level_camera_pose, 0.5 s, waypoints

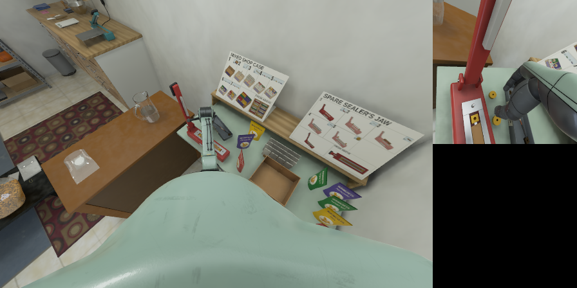R -84 789 638, -1 100 0, -8 0 100, 29, tips 20 22 149, 20 88 150, 8 53 89, -13 48 79. Camera 1644, 0 86 51, 100 0 0
R479697410499600500492500600029t500500500i500500500m500500500r500500500

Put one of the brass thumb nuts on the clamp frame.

R476711418500600500449500586026t499503500i500499500m500500501r500500501
